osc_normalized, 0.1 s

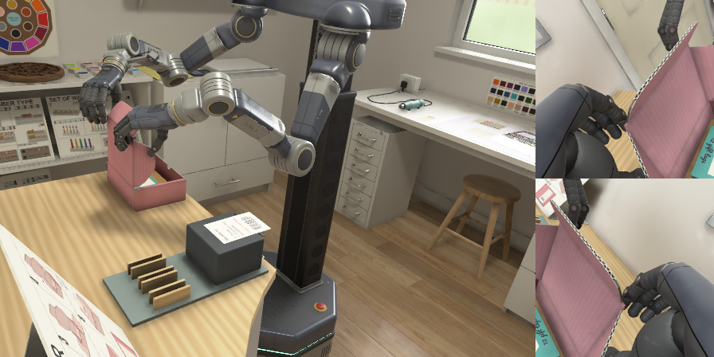R 596 -70 992, 15 34 -93, 75 58 33, 42, tips 15 19 124, 21 75 125, 4 75 125, -12 76 122, -28 77 109. L 596 125 991, 14 -35 -93, -73 59 -33, 42, tips 15 -18 125, 21 -75 126, 4 -75 126, -13 -75 122, -27 -77 109. Base. Camera 972 1014 1389, -59 -68 -43, -79 61 10

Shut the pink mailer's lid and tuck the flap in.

[-0.010, 0.035, -0.007, 0.000, 0.000, 0.000, 0.14, 0.000, 0.000, 0.000, 0.000, 0.000, 0.000, 0.000, 0.000, 0.000, 0.000, 0.000, 0.000, 0.000, 0.000, 0.000, -0.012, -0.033, -0.009, 0.000, 0.000, 0.000, 0.13, 0.000, 0.000, 0.000, 0.000, 0.000, 0.000, 0.000, 0.000, 0.000, 0.000, 0.000, 0.000, 0.000, 0.000, 0.000, 0.000, 0.000, 0.000]
